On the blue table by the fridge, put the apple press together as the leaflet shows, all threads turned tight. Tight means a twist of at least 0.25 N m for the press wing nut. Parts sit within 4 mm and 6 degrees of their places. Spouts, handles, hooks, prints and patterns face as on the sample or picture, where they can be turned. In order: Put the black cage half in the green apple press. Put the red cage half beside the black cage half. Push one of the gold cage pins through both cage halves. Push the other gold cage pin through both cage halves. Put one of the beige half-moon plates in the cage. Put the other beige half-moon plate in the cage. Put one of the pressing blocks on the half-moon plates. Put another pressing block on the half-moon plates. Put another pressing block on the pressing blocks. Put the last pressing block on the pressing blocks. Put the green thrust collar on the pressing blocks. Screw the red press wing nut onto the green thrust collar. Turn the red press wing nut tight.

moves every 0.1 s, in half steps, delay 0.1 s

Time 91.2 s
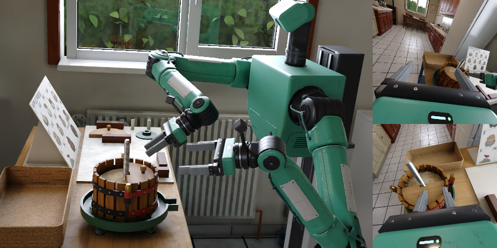C519 R477647619422562488486501599039e480598712 L506623544404520517514487598110e620681547

R477502609500506498500
R475504609500506498500
R473508609500506498500
R473510607500506498500e499504608
R473510605500506498500e507500604
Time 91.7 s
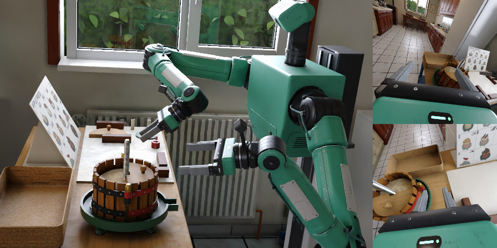C519 R470648648423563491490502600039e477599741 L506624544404520517514487598110e620681547

R473510607500506498500e515500607
R473512607500506496500e520506615
R471512607502506496500e526506615
R471512607500506498500e537506609
R473512605500506498500e543508607
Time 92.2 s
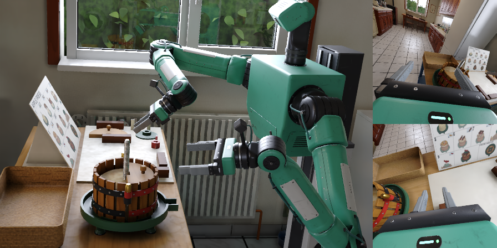C519 R461652677425565496495501600039e484599772 L506623544404520517514487598110e620681547

R473510605e553510610
R473510607500506498500e559510604
R473512607500506498500e565512598
R471510605500506498500e569510592
R473512605500506498503e573510586
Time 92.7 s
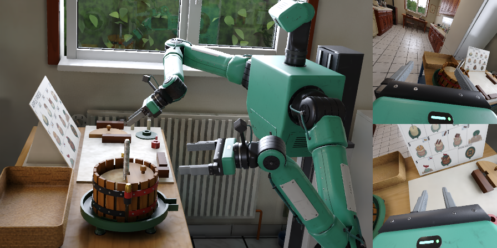C519 R453655707426567499500502600039e501602801 L506623544404520517514487598110e620681547

R473512605500506498500e576510578
R473510603500504498500
R473512605500504498500
R471514605500506498500
R471514603500506498500
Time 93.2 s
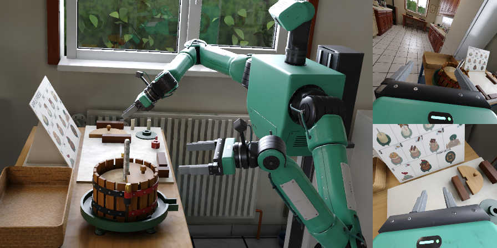C519 R445659736427568503505502600042e523606820 L506623544404520517514487598110e620681547

R471516603500506498500
R471520603
R471524601500504500500
R469528599500506498500
R469534587500506498500
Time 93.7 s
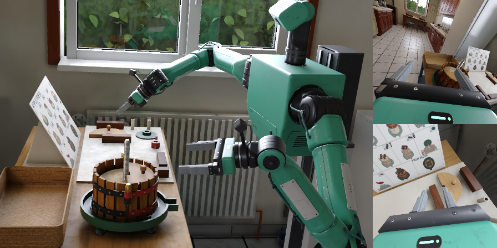C519 R436665764429570506510502600042e539609828 L506623544404520517514487598110e620681547

R472538573
R478538551502502500500
R485532528
R492522510500502500500
hold
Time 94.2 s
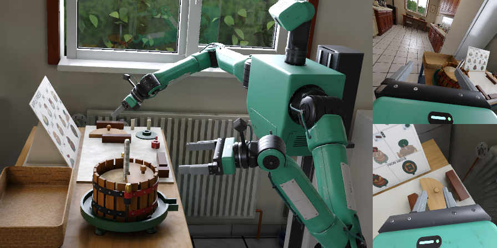C519 R429675779429570508512501599042e539610828 L506623544404520517514487598110e620681547

hold
hold
hold
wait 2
R502498496
hold
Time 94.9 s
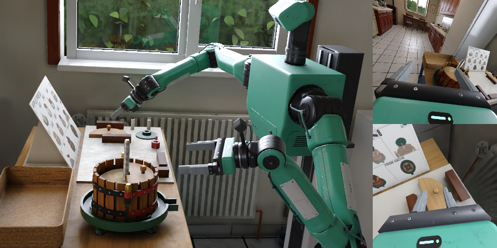C519 R429676779429570508513501599042e539610828 L506623544404520517514487598110e620681547

hold
hold
R496512502
R488528502500498500500
R482542503
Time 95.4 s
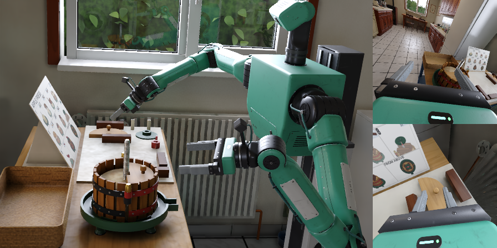C519 R428679779429570508512501599042e537610827 L506623544404520517514487598110e620681547

R480548503e466502487
R484542503e470502487
R488528502e476500489
R494520502
R496512500
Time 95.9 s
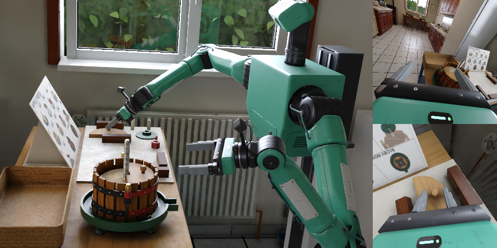C519 R423689780429570508512501599042e531611824 L506623544404520517514487598110e620681547

R500506500
hold
hold
R502498500500500500460
R502498500500500500460
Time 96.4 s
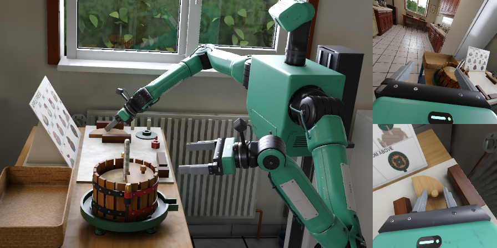C519 R423691780429570508512501599031e530611824 L506623544404520517514487598110e620681547

R502498500500500500469
hold
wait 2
R502478498
R502458492500498500500
R503438474500494500500
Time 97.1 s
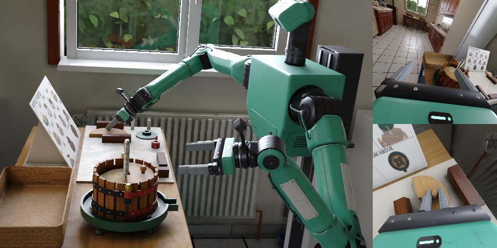C519 R423688780430571508512501599018e531610825 L506623544404520517514487598110e620681547

R505426454500490500500
R506426434500484500500
R507434416500480502500
R507444404500476502500
R509452400500476500500e467484481 Le498502500
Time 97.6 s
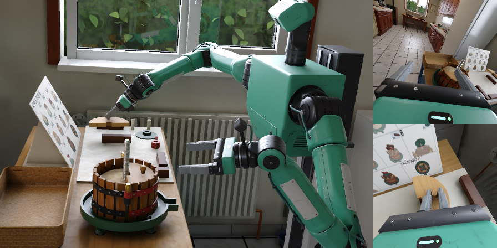C519 R424670763429570498498501600018e530608824 L506623544404520517514487598110e620681547

R509458398500476500500e461480477
R509462394500474500500
R509468394498474500500
R511470394498474500500
R511472392500474500500
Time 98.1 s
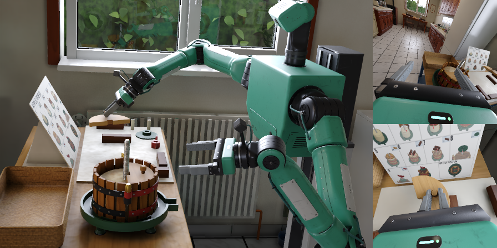C519 R426660734432571481474501597018e518604816 L506623544404520517514487598110e620681547

R511474392500474500500e445480454
R511474392500474502500e446478450
R511474394500472502500e450478450
R511476394498472500500
R511474394498474500500
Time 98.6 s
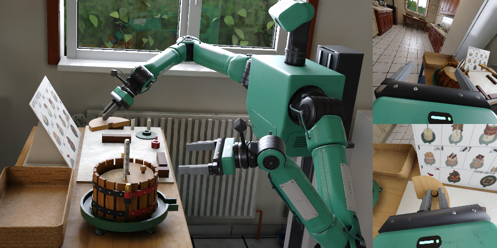C519 R429654704439570464450500587018e504599803 L506624544404520516514487598110e620681547

R513476394500474500500
R513476394500474500500e452476432
R513474394498474500500
R513474394500474500500
R513476396500474500500
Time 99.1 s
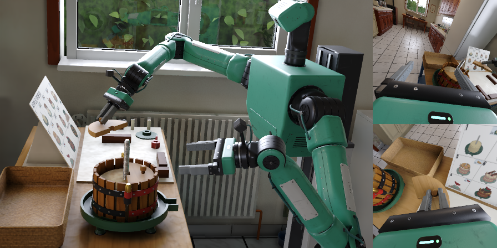C519 R432648674450571450430501572018e491594785 L506623544404520516514487598110e620681547

R513474396498474500500e464484425
R513474396498474502500e466486421
R513474396500474502500e469490417
R515476396500474500500e473496417
R515478396498474500500e475504415
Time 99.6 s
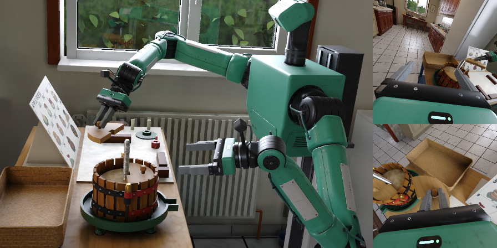C519 R435641644464571439415500552018e482591764 L506624544404520516514487598110e620681547

R515480396498474500500e479508415
R517482398500474500500
R521486399500472502500
R523492399498472502500
R527502401498474500500
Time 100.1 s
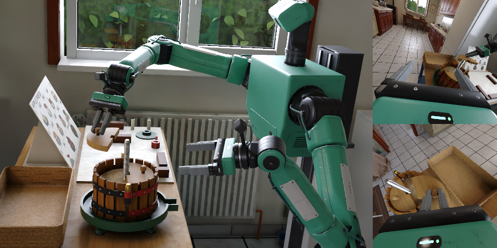C519 R440638615481571432404500528018e478595739 L506624544404520516514487598110e620681547

R533514407498476500500
R536530427498480500500
R536538451498486500500
R529536479
R518528497500498502500
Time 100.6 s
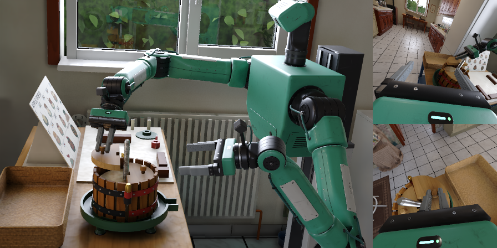C519 R448645594494570429400501510018e478604723 L506624544404520517514487598110e620681547

R510514502
hold
hold
hold
R502496504
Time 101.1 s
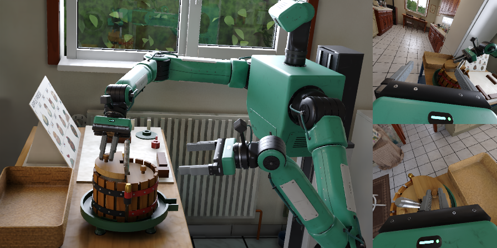C519 R450648594494570429400500509018e478604723 L506624544404520517514487598110e620681547

hold
R502496506
R502496508
hold
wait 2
R508502502500500498500
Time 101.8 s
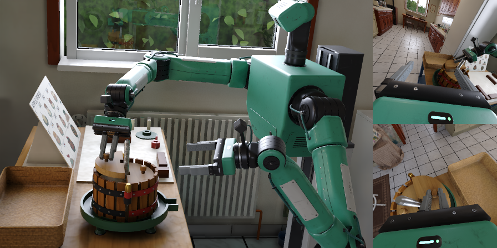C519 R450648594494570429400500509018e478604723 L506624544404520517514487598110e620681547

R514508502
R512512502
R506514504
R504518504
R502520504
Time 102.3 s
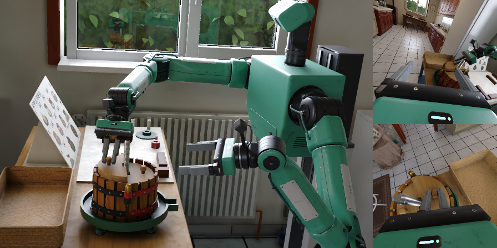C519 R452652594494571429400501509018e478606724 L506624544404520517514487598110e620681547

R502520502
R502520502
R502518502
R502512504
R502504504
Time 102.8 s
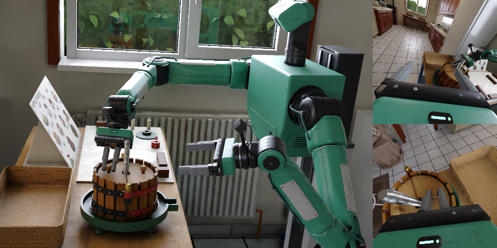C519 R452658594494571429400501509018e478609723 L506624544404520517514487598110e620681547

hold
hold
R502500502500500498510
hold
R502498502
hold
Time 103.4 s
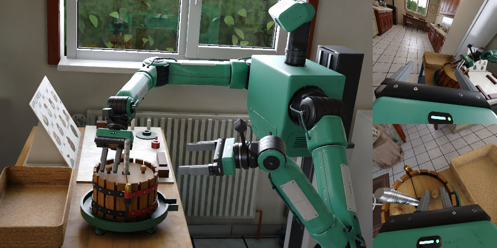C519 R452658594495571429400502509028e478610723 L506624544404520517514487598110e620681547

R502488508
R502472514e498486510
R505456528e497474524 Le500498500
R513448544498498500500e497472542
R516454567498496500503e498476566
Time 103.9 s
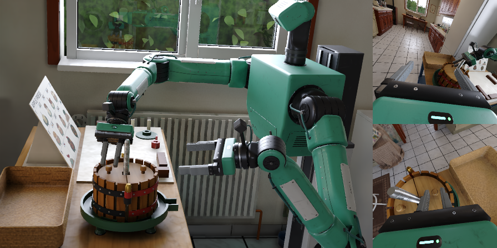C519 R452652599495571429400502509028e477604730 L506624544404520517514487598110e620681547

R521470587498496500500
R527486599498496500500
R529498601498494500500
R529504599500494500504
R531510599500494500500
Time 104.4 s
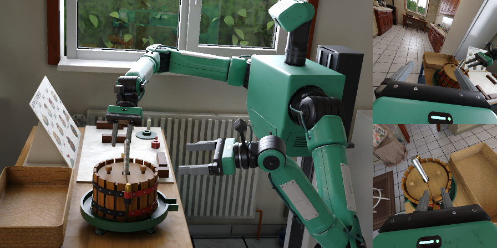C519 R458646623497569428400501505035e479602756 L506623544404520517514487598110e620681547

R531514599498494500503
R531518599498494500500
R529518599498494500500
R529518599498494498500e543516589
R531520597498494498505
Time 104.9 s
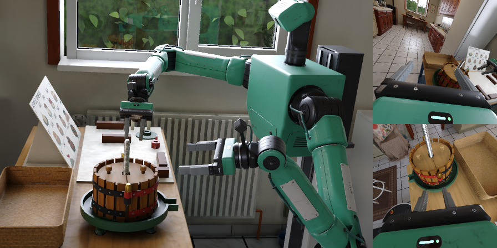C519 R466651650500568427400501500038e489607783 L506623544404520517514487598110e620681547

R531520597498494500500
R529520597500494500500
R529520597500494500500
R529522597498494500505
R529524595498494500500
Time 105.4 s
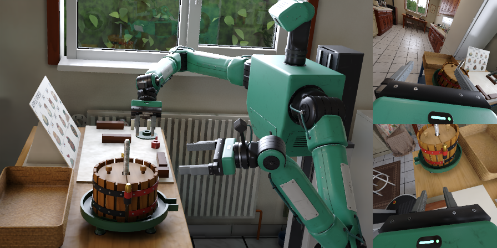C519 R474657677504567426400501495048e506612807 L506623544404520517514487598110e620681547

R531526593498494500500
R531530593498494500500
R529534593500494500504
R529538589500494500500
R528542577498494500500
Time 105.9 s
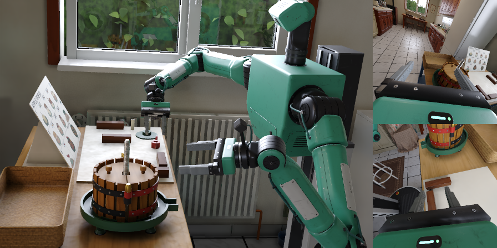C519 R482665703508566425401500490052e528614823 L506623544404520517514487598110e620681547

R524546559
R519546537500496500500
R511538516
R504524502500500500503
hold
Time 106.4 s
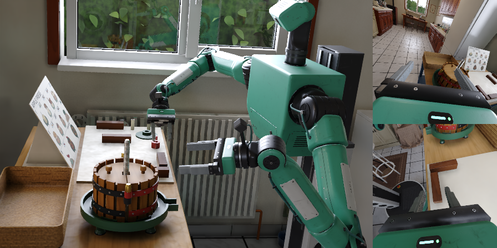C519 R486677714510565425401500487054e535614826 L506623544404520517514487598110e620681547

hold
hold
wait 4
R502500498
R502500496
hold
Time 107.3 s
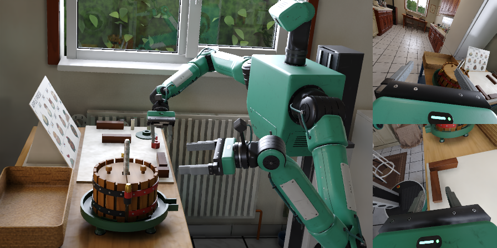C519 R486678714510565425401500487055e534614826 L506623544404520517514487598110e620681547

hold
hold
R502512494
R502528486
R503542480
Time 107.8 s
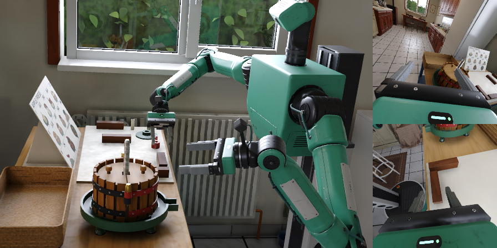C519 R486681712510565425401500487055e532615825 L506623544404520517514487598110e620681547

R505548478502500500500e467512481
R505542482
R502530486
R504522490
R504514494
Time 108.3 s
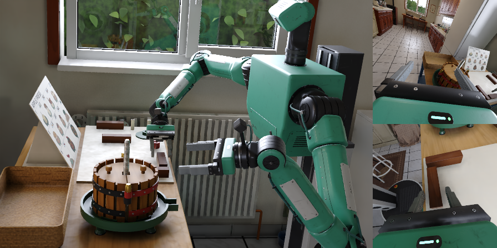C519 R487692707510565425401500487055e526619821 L506623544404520517514487598110e620681547

R502506498
hold
hold
R502498500500500500460
R502498500500500500460
R502498500500500500460
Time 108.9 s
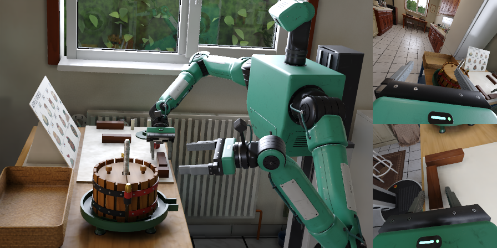C519 R487693707510566425401500487042e526619821 L506623544404520517514487598110e620681547

R502498500500500500468
hold
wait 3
R502478500
R500456496500502500500
R498434486500504500500
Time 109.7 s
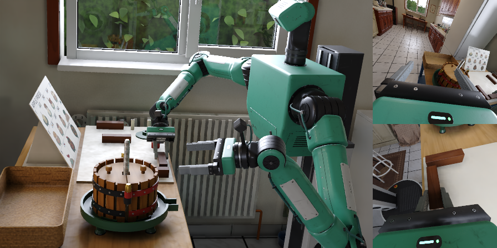C519 R487690707510566425401501487031e527618822 L506623544404520517514487598110e620681547

R499418474498508500500
R497410460498514500500
R494408448500518500500
R492412438500522500500
R490418430500526500500e451476470
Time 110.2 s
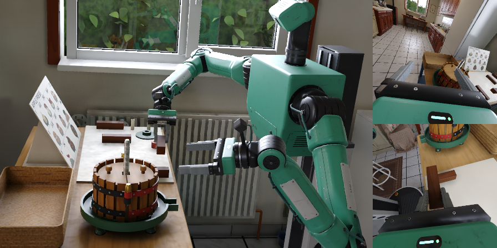C519 R485667696501566425400501499031e523613820 L506623544404520516514487598110e620681547

R490422424498528500500
R490426422498528500500
R491430420500530500500
R491432418500532500500
R489434416498532500500
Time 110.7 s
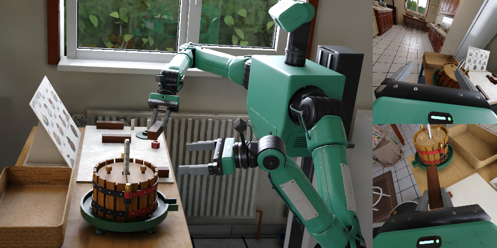C519 R482647675481566427403500526031e504606804 L506623544404520516514487598110e620681547

R489438416498532500500
R489442414500534500500e425464392
R489444412500534500500e432456380
R489444412500534500500
R489448412498534500500
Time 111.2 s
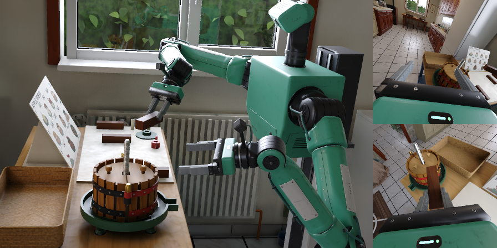C519 R479631650460566437416501554031e485596773 L506623544404520516514487598110e620681547

R489452412498536500500
R489454410500536502500e476452359
R489458408500536502500e489452358
R491464408500536500500e500460360
R491470408500536500500
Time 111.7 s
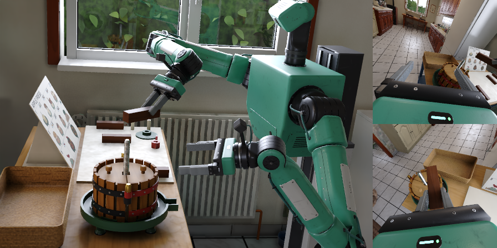C519 R475619624441566454439501579031e480584734 L506624544403520516514487598110e620681547

R489478410500536502500
R489496410498536502500
R491518412498534500500
R490548424500530500500
R492572440500526502500
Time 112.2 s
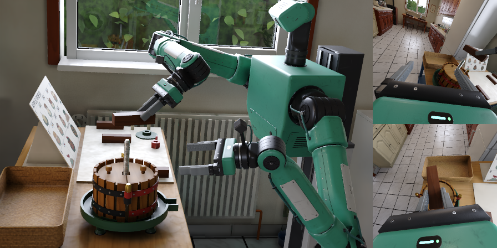C519 R473619598429566477469501595031e487584698 L506624544404520516514487598110e620681547

R493590458500518502500
R497598474500510500500
R498592488498506500500
R498580496
R500558500500500500500
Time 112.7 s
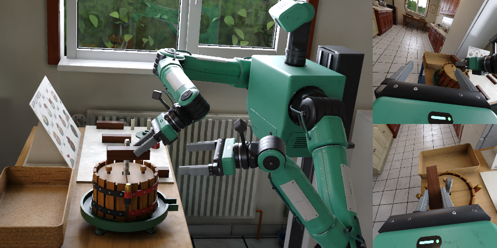C519 R471643589426566486483501598031e490597686 L506624544404520517514487598110e620681547

R502538502
R502516504e502506494
R502504504
hold
hold
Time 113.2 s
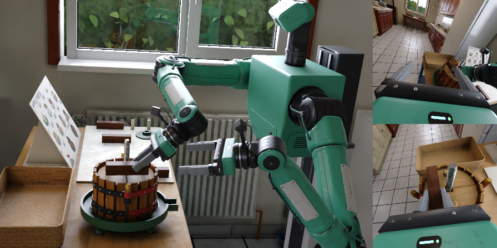C519 R471651588426566486482501598031e491600686 L506624544404520517514487598110e620681547

hold
hold
R502496504
R502496506
hold
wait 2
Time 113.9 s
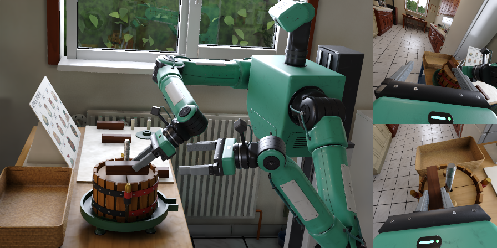C519 R471650589426566486482501598031e490600686 L506624544404520517514487598110e620681547

R502506506
R502514510500502502500
R500516510
R500512506
R502510504
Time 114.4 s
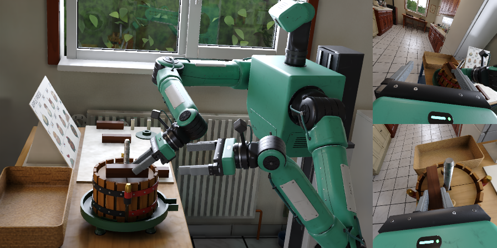C519 R471654590426565487483500599031e490601687 L506624544404520517514487598110e620681547

R502508504
hold
hold
R502500502500500500521
hold
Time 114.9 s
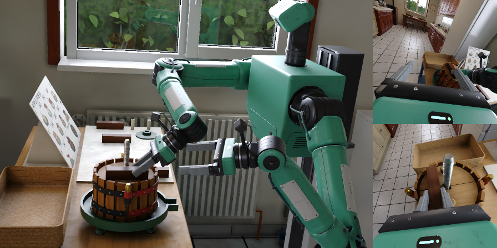C519 R471655590426566487483501599037e490602687 L506624544404520517514487598110e620681547

hold
hold
R502494504
R508480504
R518464509
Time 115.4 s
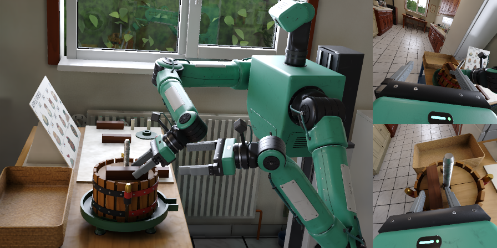C519 R471654590426566487483500599052e490601687 L506624544404520517514487598110e620681547

R529456529
R536458555
R533476581500502500500
R531494595
R529508601
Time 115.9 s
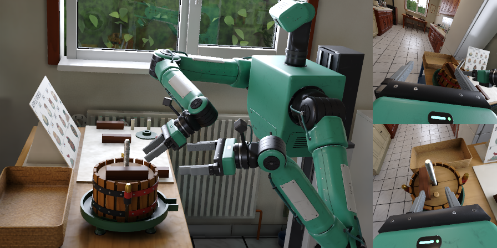C519 R480647606425565487484501599052e485596698 L506624544404520517514487598110e620681547

R527516603500502500500e476500567
R525522603e478502569
R525524603e482502567
R523528603e490482560
R521530603e492476562
